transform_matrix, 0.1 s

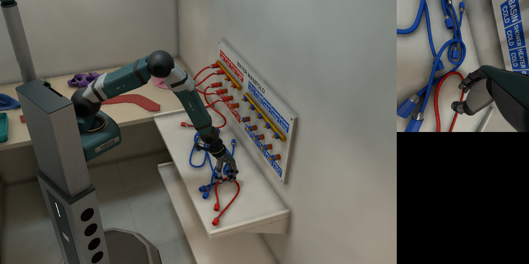R 407 -422 837, -35 -29 -89, 94 -15 -31, 35, tips 15 22 124, 21 71 126, 4 72 126. Base. Camera -600 -1247 2046, 58 56 -59, 70 -72 0
matrix: 0.045 0.937 -0.348 0.407 0.943 -0.154 -0.294 -0.422 -0.329 -0.315 -0.890 0.837; gripper: 0.035; thumb: 0.015 0.022 0.124; index: 0.021 0.071 0.126; middle: 0.004 0.072 0.126
base: 0.000 0.000 0.000

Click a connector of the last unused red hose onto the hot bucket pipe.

matrix: -0.243 0.862 -0.444 0.392 0.944 0.104 -0.314 -0.427 -0.225 -0.495 -0.839 0.836; gripper: 0.034; index: 0.021 0.072 0.126; middle: 0.004 0.071 0.126
